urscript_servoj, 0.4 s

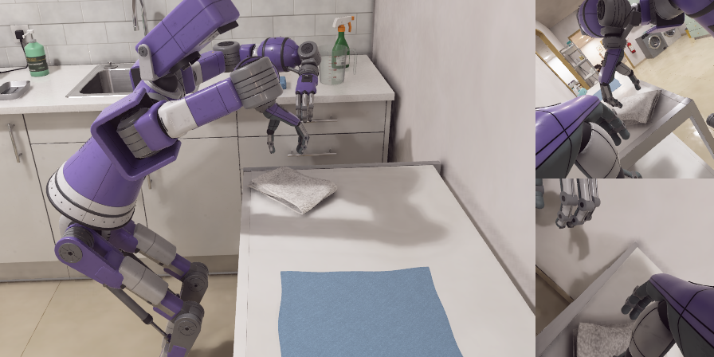R joints 149 18 -103 125 75 -84 101, 429 18 97, -3 -12 -99, 100 9 -4, 61, tips 15 9 124, 21 85 125, 4 85 125, -13 86 122. L joints 128 62 -92 86 -37 80 102, 490 220 114, -4 -26 -97, 13 96 -26, 45, tips 15 -17 124, 21 -77 125, 4 -77 125, -12 -77 121. Torso joints 339. Camera 375 -1399 712, 0 89 -45, 100 -2 -3
servoj([2.6033, 0.3095, -1.7987, 2.1766, 1.3059, -1.4728, 1.7594]) # right
rq_move(94) # right
set_thumb([0.015, 0.009, 0.124]) # right
set_index([0.021, 0.085, 0.125]) # right
set_middle([0.004, 0.085, 0.125]) # right
set_ring([-0.013, 0.086, 0.122]) # right
servoj([2.2364, 1.0901, -1.6053, 1.4986, -0.6458, 1.3966, 1.7838]) # left
rq_move(135) # left
set_thumb([0.015, -0.017, 0.124]) # left
set_index([0.021, -0.077, 0.125]) # left
set_middle([0.004, -0.077, 0.125]) # left
set_ring([-0.012, -0.077, 0.121]) # left
set_torso([0.339])

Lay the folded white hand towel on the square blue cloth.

servoj([2.5483, 0.5658, -1.7816, 2.2889, 1.2851, -1.1544, 1.1109]) # right
rq_move(93) # right
set_index([0.021, 0.084, 0.125]) # right
rq_move(134) # left
